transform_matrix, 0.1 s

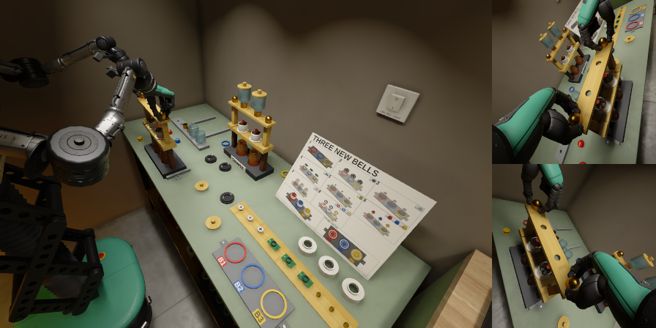R 519 -6 1049, 0 0 -100, 80 60 0, 19, tips 15 29 124, 24 63 125, 6 64 125, -10 40 60, -21 40 54. L 516 225 1051, 0 2 -100, -75 66 1, 18, tips 16 -29 124, 24 -62 125, 6 -63 125, -10 -40 60, -21 -40 54. Base. Camera 305 -808 1443, 48 61 -62, 80 -59 4
right matrix: -0.596 0.803 -0.002 0.519 0.803 0.596 -0.004 -0.006 -0.002 -0.004 -1.000 1.049; gripper: 0.019; thumb: 0.015 0.029 0.124; index: 0.024 0.063 0.125; middle: 0.006 0.064 0.125; ring: -0.010 0.040 0.060; little: -0.021 0.040 0.054
left matrix: -0.659 -0.752 0.001 0.516 -0.752 0.659 0.018 0.225 -0.014 0.011 -1.000 1.051; gripper: 0.018; thumb: 0.016 -0.029 0.124; index: 0.024 -0.062 0.125; middle: 0.006 -0.063 0.125; ring: -0.010 -0.040 0.060; little: -0.021 -0.040 0.054
base: 0.000 0.000 0.000

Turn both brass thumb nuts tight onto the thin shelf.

right matrix: -0.132 0.991 0.008 0.520 0.991 0.132 0.000 -0.006 -0.001 0.008 -1.000 1.050; gripper: 0.005; thumb: 0.016 0.039 0.121; index: 0.023 0.059 0.124; middle: 0.006 0.058 0.123; ring: -0.010 0.041 0.057; little: -0.021 0.040 0.052
left matrix: -0.938 -0.347 0.005 0.517 -0.347 0.938 0.008 0.225 -0.007 0.006 -1.000 1.050; gripper: 0.004; thumb: 0.015 -0.040 0.121; index: 0.023 -0.056 0.124; middle: 0.006 -0.058 0.123; ring: -0.010 -0.041 0.057; little: -0.021 -0.041 0.053
